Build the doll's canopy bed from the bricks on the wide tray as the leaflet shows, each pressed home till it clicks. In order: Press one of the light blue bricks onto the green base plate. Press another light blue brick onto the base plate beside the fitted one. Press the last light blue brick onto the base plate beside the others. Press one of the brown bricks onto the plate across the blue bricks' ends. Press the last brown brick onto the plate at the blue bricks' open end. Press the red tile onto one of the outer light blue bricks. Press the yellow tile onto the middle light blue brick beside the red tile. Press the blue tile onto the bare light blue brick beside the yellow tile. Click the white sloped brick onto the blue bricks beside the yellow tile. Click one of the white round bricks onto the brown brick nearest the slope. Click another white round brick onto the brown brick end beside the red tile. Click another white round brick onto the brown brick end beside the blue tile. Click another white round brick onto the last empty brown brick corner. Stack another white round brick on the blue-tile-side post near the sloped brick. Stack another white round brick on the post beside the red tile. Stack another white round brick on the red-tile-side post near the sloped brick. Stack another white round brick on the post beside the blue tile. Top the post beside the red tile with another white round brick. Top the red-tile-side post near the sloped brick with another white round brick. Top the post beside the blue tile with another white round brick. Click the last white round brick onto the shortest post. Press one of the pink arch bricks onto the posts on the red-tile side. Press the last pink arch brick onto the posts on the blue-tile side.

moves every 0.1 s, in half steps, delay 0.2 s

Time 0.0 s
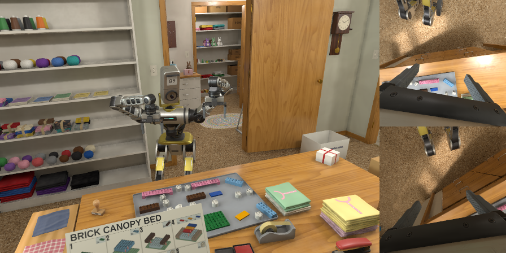C521 R436645615500600500600500490110e375603651 L533622609500600500600500490110e558591673

hold
R500498500 L500498500
R500490500e500490500 L500490500e500490500
R500480500e500480500 L500480500e500480500
R500470500e500470500 L500472500e500470500
R500464500e500464500 L500464500e500464500
R500456500e500458500 L500454500e497458499
R500448500e503456501 L500448500e495456498
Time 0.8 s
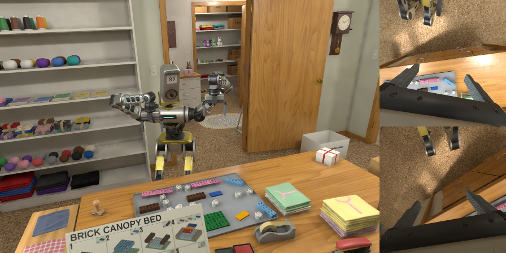C521 R436641615500600500600500490110e375599651 L533618609500600500600500490110e558587673

R500452500e503458501 L500454500e497458499
R500460500e500460500 L500460500e500460500
R500464500e500460500 L500462500e502460499
R500462500e500460500 L500460500e500460500
R500462500e500462500 L500462500e500460500
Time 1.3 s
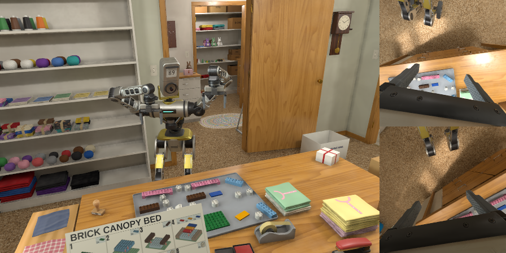C521 R437628615500600500600500490110e376587652 L533605609500600500600500490110e557575672

R500460500e500460500 L500460500e500460500
R500460500e500460500 L500462500e502460499
R500458500e500460500 L500460500e500460500
R500460500e500460500 L500460500e500460500
R500460500e500460500 L500458500e500460500
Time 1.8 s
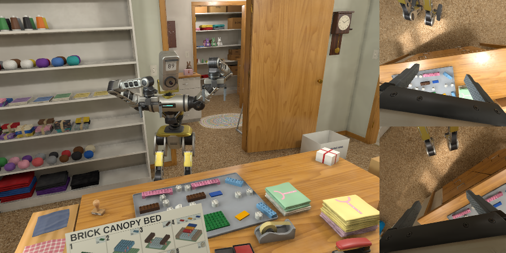C521 R437617615500600500600500490110e376576652 L533594609500600500600500490110e557564672

R500462500e500460500 L500460500e500460500
R500460500e500460500 L500460500e500460500
R500462500e500460500 L500462500e501460502
R500462500e500460500 L500462500e500460500
R500462500e500460500 L500462500e500460500
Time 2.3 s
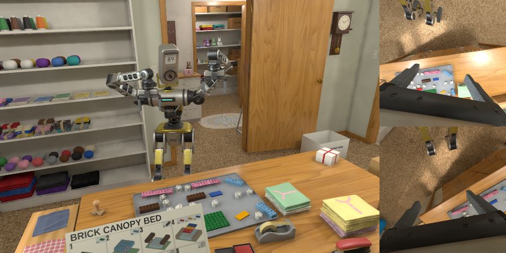C521 R437606615500600500600500490110e376565652 L533583609500600500600500490110e557553672

R500460500e500460500 L500462500e502460499
R500458500e500460500 L500458500e500458500
R500458500e500460500 L500458500e500460500
R500460500e500460500 L500460500e500460500
R500460500e500460500 L500460500e500460500
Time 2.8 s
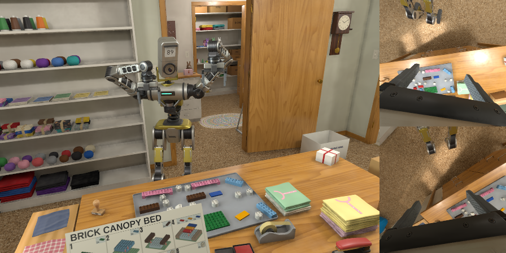C521 R437595615500600500600500490110e376554652 L533572609500600500600500490110e557542673

R500464500e499460498 L500464500e503460501
R500472500e496462497 L500470500e505462502
R500480500e497472499 L500480500e505474502
R500490500 L500490500e503488501
hold
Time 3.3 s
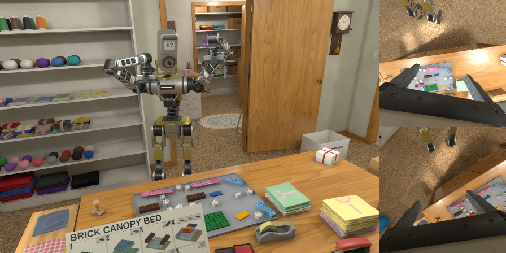C521 R437585615500600500600500490110e375543651 L533562609500600500600500490110e558531673

hold
hold
hold
R500498500 B502500504
L500500500 B508500513
B516500526
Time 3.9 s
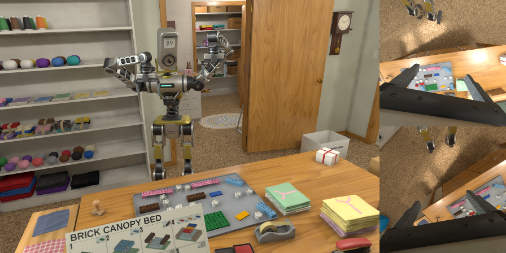C521 R437584615500600500600500490110e375541651 L533561609500600500600500490110e558529673

L503502496 B523501539
R503502496 B530502551
L503500501 B536502560
R504500498 L503500501 B540502567
B542503572
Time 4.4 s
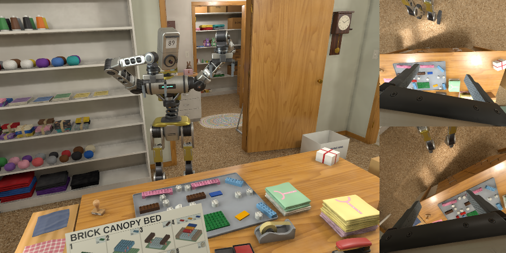C521 R448584603500600500600500502110e383541632 L544561609500600500600500502110e562529675

B543503575
L503500501 B543503574
B542503571
B539503567
B534502560
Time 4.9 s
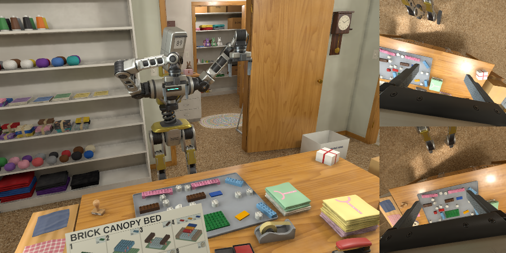C521 R482584580500600500595500531110e409541592 L573561614500600500595500532110e570530681

B529501550
B523501538
L497498499 B515501526
R498498501 B507500514
R495498503 L496498500 B502500506
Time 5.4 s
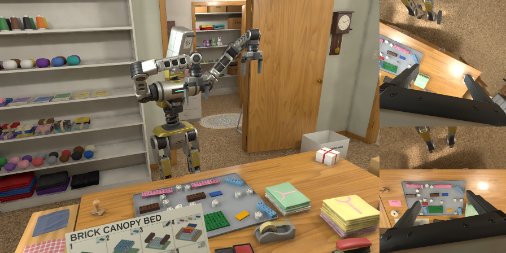C521 R507584571500600500588500548110e436541566 L590561621500600500587500548110e574530688

L496498500 B501500509
B502500518
R504500500 B504500528
B506500537
L501500502 B507500546
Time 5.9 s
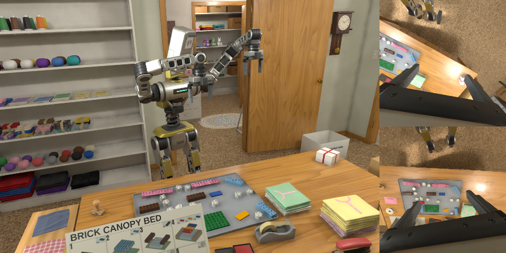C521 R512584571500600500585500553110e441541562 L592560625500600500585500553110e574529691

B507500553
L501500502 B508500560
R501500502 B509500566
B510501571
L500500500 B511501575
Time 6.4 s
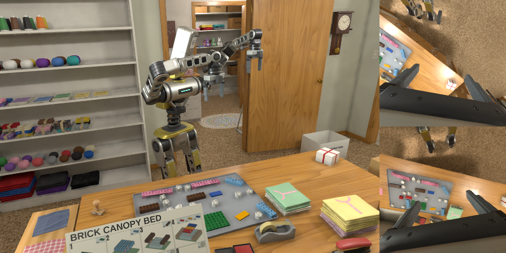C521 R533584578500600500572500569110e462541556 L600561648500600500572500569110e569529706

B511501578
R501500502 L499500503 B511501579
B511501580
B511501580
B510501579
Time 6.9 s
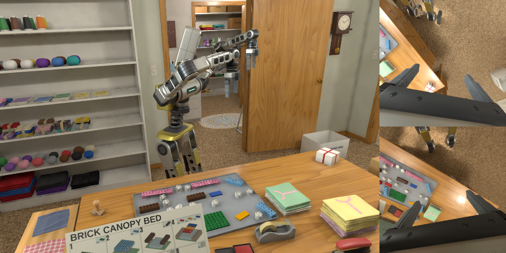C521 R559584596500600500549500587110e497541554 L602561682500600500549500587110e556530729

B510500576
B510500572
B509501567
B508501562
R500500500 L500500500 B508500556
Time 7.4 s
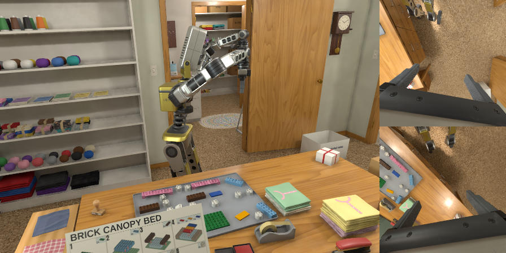C521 R578584620500600500522500598110e531541562 L595561715500600500522500598110e537530746

B507500548
B506500540
L502500499 B504500531
B503500522
R499500498 L501498497 B502500513
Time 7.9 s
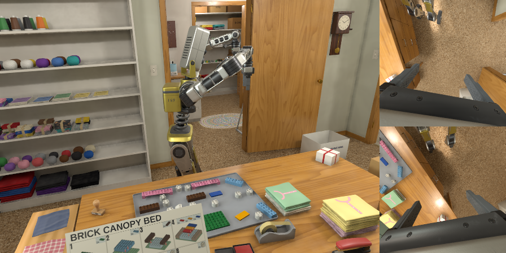C521 R586584638500600500503500600110e553541573 L585561735500600500503500600110e521530755

R500500496
L501500497
hold
hold
hold
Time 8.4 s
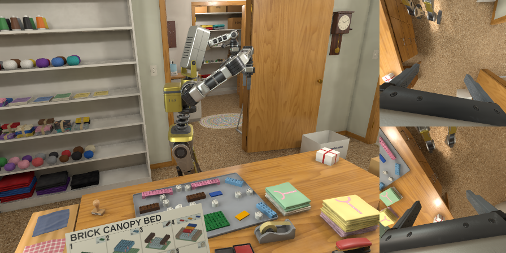C521 R587584640500600500500500600110e557541576 L583560737500600500500500600110e518529756

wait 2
R502500499
R504500498504504503500
R506502495509506504500
R509502491512508505500
R512502489515512508500e508526476
R517502485518516509500e509534470
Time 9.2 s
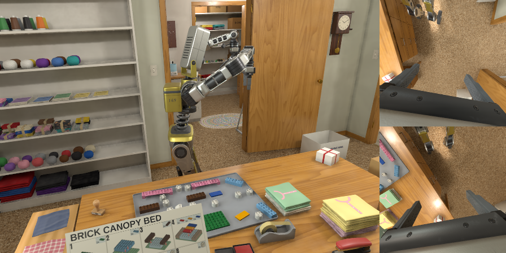C521 R588584640498600503502497600110e557542574 L583561738500600500500500600110e518529756

R521504480519520510500e507536465
R523506475523522513500e502538461
R526508468526526516500e498544454
R532508461529530517500e497552450
R533512451530534518500e490556446
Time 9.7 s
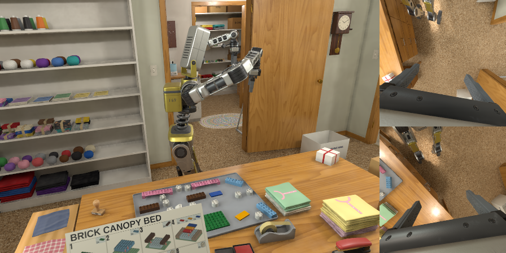C521 R593585635491597521519481596110e559551566 L583560737500600500500500600110e518529756

R537516440530538518500e485558445
R538518431531542520500e477560442
R538524417532546522500e469562440
R538530404530550523500e457564439
R534534388528554524500e449560441
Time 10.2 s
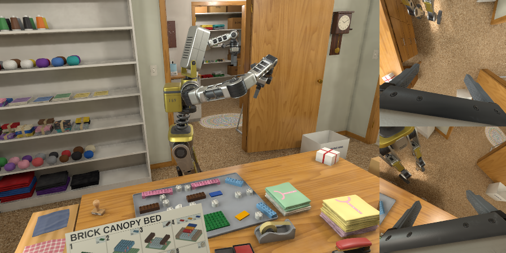C521 R602589621488585552554462575110e555566551 L583560737500600500500500600110e518529756

R528538375526558525500e436556441
R520542361526562525500e428550443
R509546347524564524500e419544447 Le499500498
R495546334520566526500e409534455
R480542323515568524500e403516460
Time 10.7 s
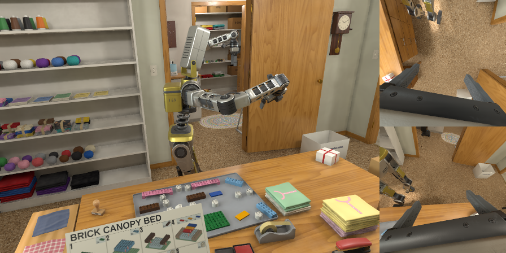C521 R610597593502568574588464531110e540582535 L583560737500600500500500600110e518529756

R464536314512572523500e402504467
R451526305505574522500e401492475
R442516305496574522500
R440504315490574523500
R448496331485572523500
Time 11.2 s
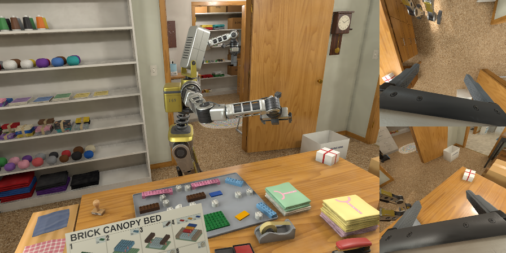C521 R604609538541561568590487457110e513586524 L583560737500600500500500600110e517529756

R461492351482566521500e478484500
R470492369482560521500e496490500
R472494381483560520500e507498501
R469498388484560517500e507502501
R462496391487560514500e504496500
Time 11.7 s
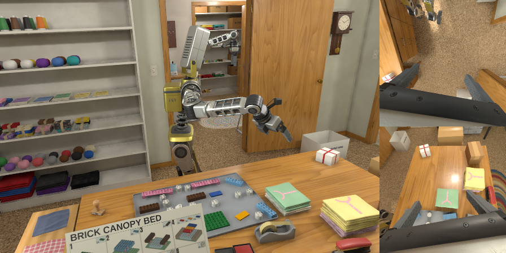C521 R591608497558576529552493415110e502581523 L583560737500600500500500600110e517529756

R455496395489560513500
R448496401490560512500
R442498406491560509500
R436498411492560506500
R429500420494558505500e504506500
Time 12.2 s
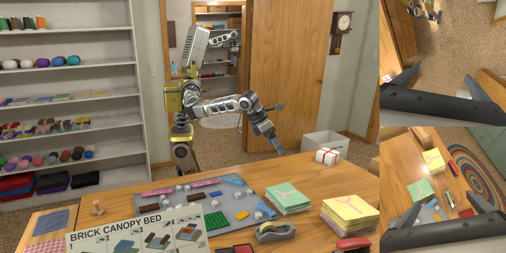C521 R578607464549586484493486401110e504581523 L583560737500600500500500600110e517529756

R426500426493556504500e504510500
R423502434493556504500e496500500
R420504442493554504500e493492499
R420506449494550505500e496494500
R422506457495546503500e496498500
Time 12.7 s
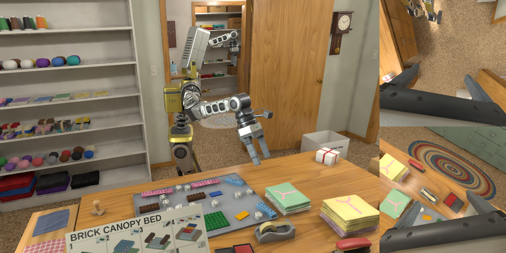C521 R558607442529586457443479420110e503582523 L583560737500600500500500600110e518529756

R425506464495544503500e494496501
R425506469495542503500e494496501
R430506473495536503500e494496501
R435506479495532503500e494496501
R441506486495530503500e490494503
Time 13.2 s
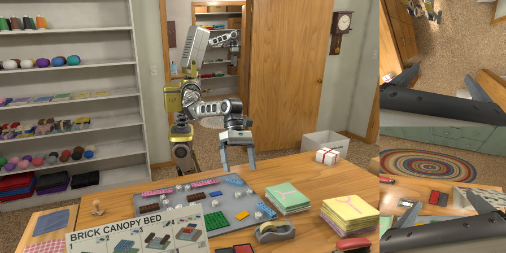C521 R536609431504584445415474453110e502580523 L583560737500600500500500600110e517529756

R447506489496528502500e494490501
R454504490496522502500e500492500
R462504492496518502500e524544499 Le502504499
R469504496496514502500e522548500 Le501504497
R479502499498512501500e496498502
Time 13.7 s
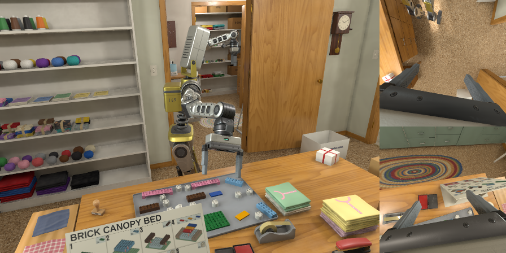C521 R521610427488582443407471477110e500579523 L583560737500600500500500600110e517529756

R482500500496508502500e485488501
R489500501e511536499 Le500502500
Re518542500 Le500502500
Re520542499 Le500500500
Re520544499 Le500500500
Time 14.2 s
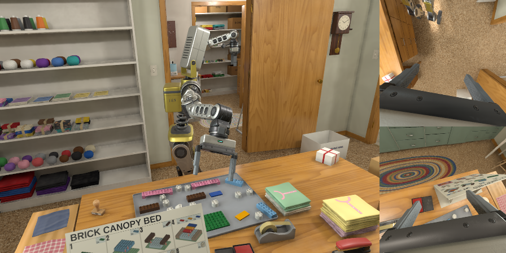C521 R514611425481580443406469489110e500579523 L583560737500600500500500600110e518529756

Re520544499 Le500500500
hold
hold
hold
hold
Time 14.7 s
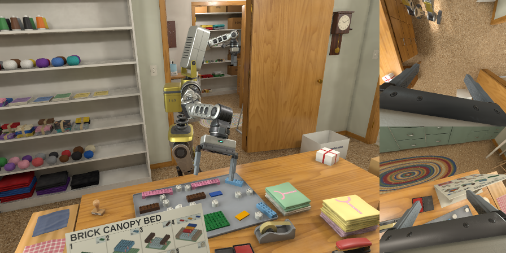C521 R514611425481580443406469488110e500579523 L583560737500600500500500600110e518529756

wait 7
R503500501
R507502501500498500500
R516504505501496502500
R527504509503492505500
R538506512504488507500
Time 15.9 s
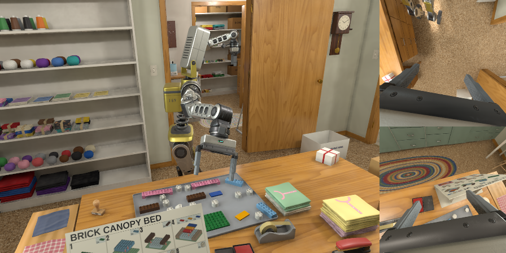C521 R515611426481580443406469488110e499579523 L583560737500600500500500600110e518529756

R549510517505486509500
R557516522507482510500
R563520526508478512500
R567524533510478515500
R569528538510476515500
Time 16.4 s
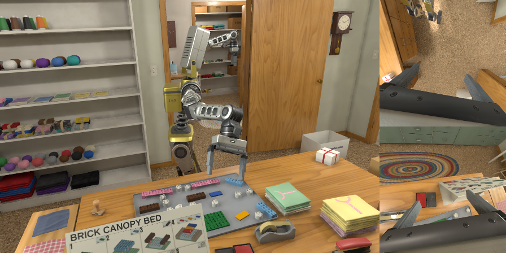C521 R526613430482581444410464475110e502581523 L583560737500600500500500600110e518529756

R569534543511474517500e517520502
R563538548512472519500e517534502 Le501502497
R560544555514472518500e518542504
R552552561515472519500e512546505
R538554561515474519500e505546506
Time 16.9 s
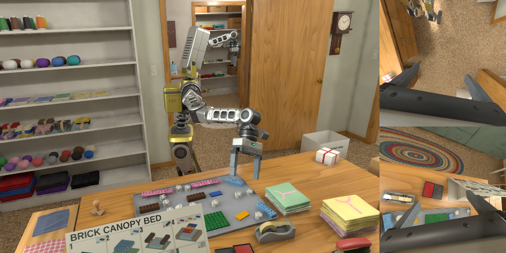C521 R545621440483584448425455452110e508587523 L583561737500600500500500600110e518530756

R523550558515476519500e502548508
R509552556515478519500e496552509
R496554554515482515500e488554511
R491564552514488506500e478558514
R492580549514496493500e470560516
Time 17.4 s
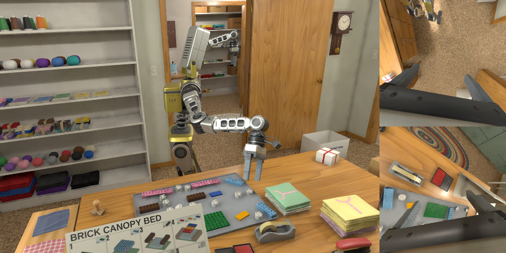C521 R553636457478587455449451430110e509600525 L583561737500600500500500600110e517529756

R489588544515504481500
R476584537515512477500
R468578546514518475500e442558528
R475566574516520474500e434554534
R484548596518522475500e434548539
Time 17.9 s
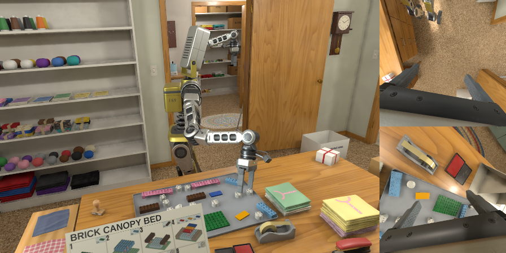C521 R549657469487593467446465423110e500617530 L583560737500600500500500600110e517529756

R484532600518522477500e437542539
R476522598517522480500e434536543
R467510593517524480500e433528544
R460500588516524483500e431518545
R456492584513524486500e435512545
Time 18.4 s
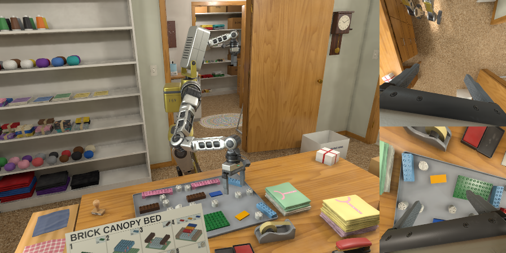C521 R543669493504598482426490433110e482629541 L583561737500600500500500600110e518529756

R455486578512524489500e438506546
R454482571512522492500e442500544
R450480569511522494500e442494544
R439482565509520500500e441490546
R422486558510516506500e440484549
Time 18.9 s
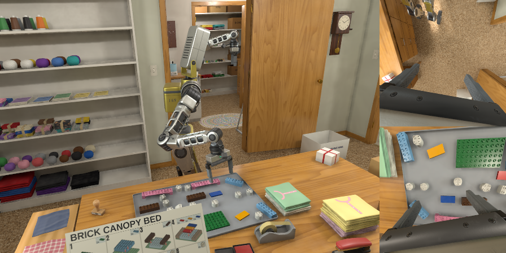C521 R530666515513599491413507452110e463632554 L583560737500600500500500600110e517529756

R416488550509512509500e443480550
R419488544508508512500e450478546
R429488537508506512500e459478542
R440488531506506511500e467480535
R452488525505506509500e472482528
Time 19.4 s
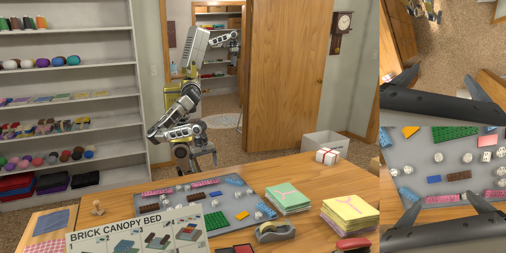C521 R510661530508600497406506466110e447628568 L583560737500600500500500600110e517529756

R464490521504504507500
R475492513
R488496506501502502500
hold
R498500501501500502500
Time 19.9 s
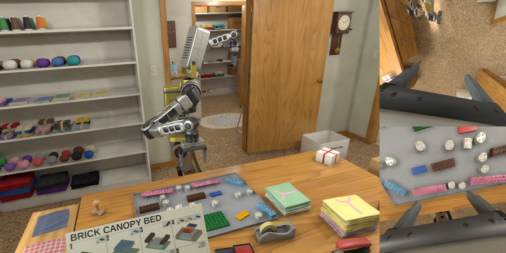C521 R498658536501600500405501470110e440623575 L583560737500600500500500600110e517529756

hold
hold
R500512504
R498526510
R496546518
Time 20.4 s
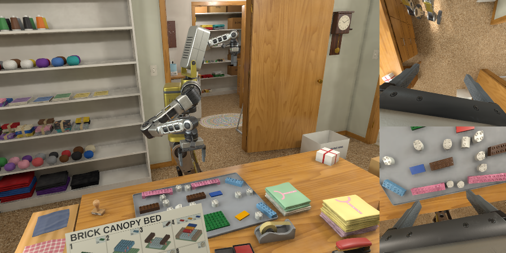C521 R497658537500600500404500471110e440623576 L583560737500600500500500600110e517529756

R493566526500500500492
R491578530
R490580532499500498488
R492576529
R494568523498500501495
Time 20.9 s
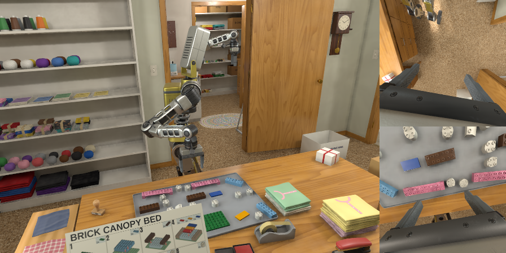C521 R496672542500600501404500471102e439625585 L583560737500600500500500600110e517529756

R496550513
R498532505500500500500
R499514503
R500504500
hold
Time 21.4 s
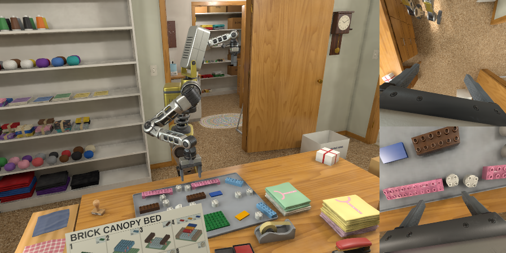C521 R494688547500600500404500471090e439628594 L583560737500600500500500600110e517529756

hold
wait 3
R500510500
R500522500
R500530500
R498532501
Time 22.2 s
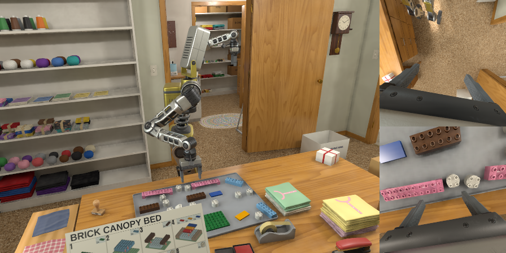C521 R494691547500600500404500471090e440628594 L583560737500600500500500600110e517529756

R496526509
R496520518
R493510526
R490504532
R487502536
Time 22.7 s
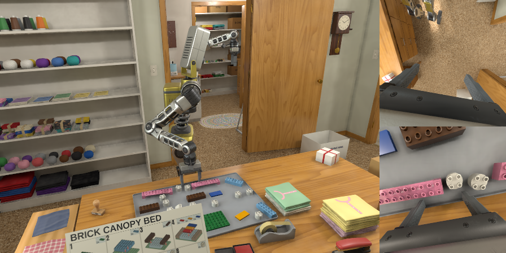C521 R493697550500600499404500471090e441630597 L583560737500600500500500600110e517529756

R489502535
R491500527
R494500519
hold
hold
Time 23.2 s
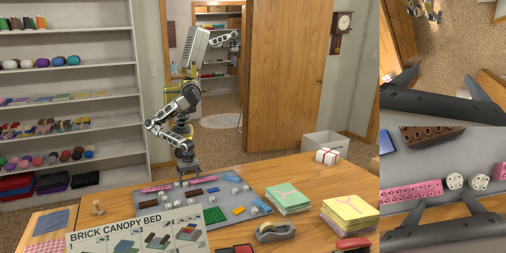C521 R491697558500600499404500470089e439627605 L583561737500600500500500600110e517529756

R501498497
R502494495
hold
hold
hold
